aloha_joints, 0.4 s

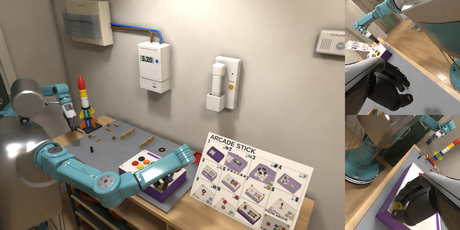R joints 97 93 -69 68 124 -112 -101, 362 -576 96, 1 1 -100, 4 100 1, 17, tips 16 30 124, 23 62 125, 7 62 125. L joints 115 46 -76 123 119 -68 -21, 387 76 143, 0 0 -100, 18 98 0, 15, tips 15 -32 124, 24 -62 125, 6 -61 125. Torso joints 152. Base. Camera -238 -1089 842, 71 53 -46, 59 -80 -1
[2.004, 0.797, -1.335, 2.154, 2.073, -1.188, -0.367, 0.15, 0.015, -0.032, 0.124, 0.024, -0.062, 0.125, 0.006, -0.061, 0.125, 1.696, 1.616, -1.196, 1.191, 2.157, -1.963, -1.764, 0.18, 0.016, 0.030, 0.124, 0.023, 0.062, 0.125, 0.007, 0.062, 0.125, 0.152, 0.000, 0.000, 0.000]

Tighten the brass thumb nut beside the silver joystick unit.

[2.003, 0.798, -1.335, 2.154, 2.074, -1.188, -0.368, 0.15, 0.015, -0.032, 0.124, 0.024, -0.061, 0.126, 0.006, -0.061, 0.125, 1.768, 1.785, -1.298, 1.383, 2.196, -1.662, -1.374, 0.00, 0.017, 0.046, 0.120, 0.022, 0.057, 0.123, 0.006, 0.056, 0.122, 0.153, 0.000, 0.000, 0.000]
